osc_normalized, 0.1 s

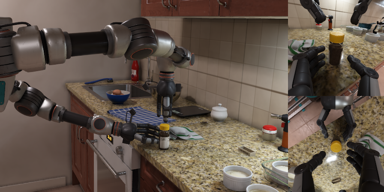R 713 -191 143, 0 0 -100, 64 77 -1, 56, tips 0 -37 145, 23 37 147, 0 37 147, -23 37 147. L 688 -169 47, 69 -70 -17, -71 -70 0, 59, tips 0 40 145, 23 -37 147, 0 -37 147, -23 -37 147. Camera -191 -1120 511, 63 74 -22, 77 -64 3

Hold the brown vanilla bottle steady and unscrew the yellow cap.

[0.000, -0.001, -0.022, 0.000, 0.001, -0.012, 0.26, 0.000, -0.081, 0.014, 0.000, 0.048, 0.006, 0.000, 0.048, 0.006, 0.000, 0.048, 0.006, 0.034, -0.030, -0.005, -0.011, -0.012, -0.008, 0.20, 0.000, -0.008, 0.000, 0.000, 0.009, 0.000, 0.000, 0.009, 0.000, 0.000, 0.009, 0.000]
